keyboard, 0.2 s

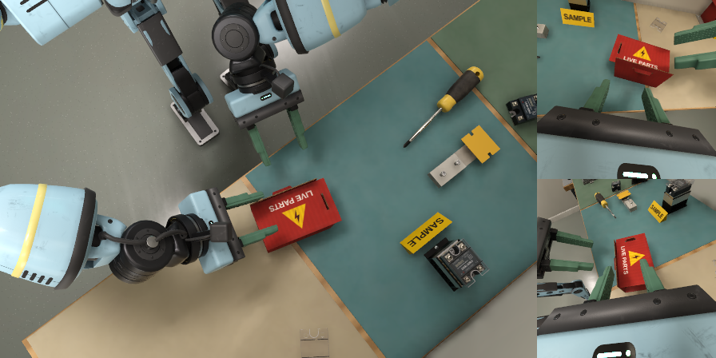R -14 781 103, 75 58 32, 39 0 -92, 47. L 22 810 217, 33 64 -70, -90 0 -43, 57. Base. Camera 894, 0 98 20, 100 0 0

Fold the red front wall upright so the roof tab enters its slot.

R> a27 r23 s11 z13 L> d10 r30 w18 z5
